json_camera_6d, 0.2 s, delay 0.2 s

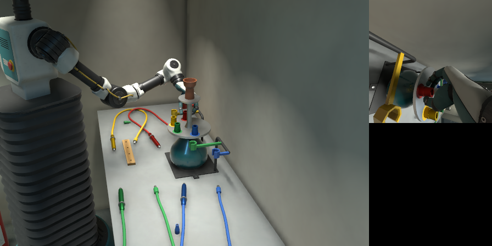R 9 -46 1677, -19 98 -10, 95 15 -27, 25, tips 14 25 124, 24 65 125, 6 66 125, -10 41 57, -22 40 52. Base. Camera 922, 1 -90 -44
{"arm": {"position": [0.009, -0.046, 1.677], "rotation": [0.254, 0.141, 0.957, 0.949, 0.153, -0.275], "gripper": 0.025, "thumb": [0.014, 0.025, 0.124], "index": [0.024, 0.065, 0.125], "middle": [0.006, 0.066, 0.125], "ring": [-0.010, 0.041, 0.057], "little": [-0.022, 0.040, 0.052]}, "base": [0.000, 0.000, 0.000]}

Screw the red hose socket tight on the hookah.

{"arm": {"position": [0.006, -0.045, 1.677], "rotation": [-0.390, 0.154, 0.908, 0.890, -0.191, 0.415], "gripper": 0.026, "thumb": [0.014, 0.026, 0.124], "index": [0.024, 0.066, 0.125], "middle": [0.006, 0.067, 0.125], "ring": [-0.010, 0.041, 0.059], "little": [-0.021, 0.040, 0.054]}, "base": [0.000, 0.000, 0.000]}
